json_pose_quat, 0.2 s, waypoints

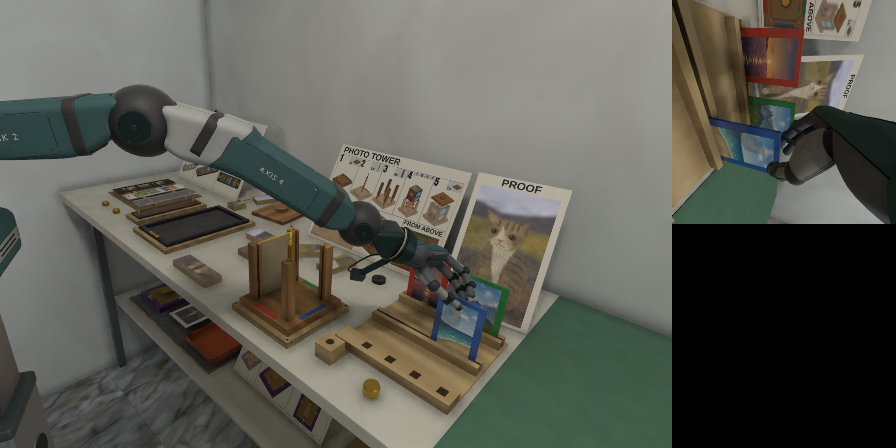R -145 -822 130, -64 -44 -63, 54 -84 3, 23, tips 15 28 124, 21 66 125, 4 66 125. Base. Camera -663 -371 535, 86 -34 -39, -35 -94 5
{"arm": {"position": [-0.145, -0.822, 0.130], "rotation": [0.136, 0.868, 0.247, -0.409], "gripper": 0.023, "thumb": [0.015, 0.028, 0.124], "index": [0.021, 0.066, 0.125], "middle": [0.004, 0.066, 0.125]}, "base": [0.000, 0.000, 0.000]}

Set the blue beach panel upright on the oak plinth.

{"arm": {"position": [-0.145, -0.824, 0.119], "rotation": [0.138, 0.867, 0.246, -0.410]}}
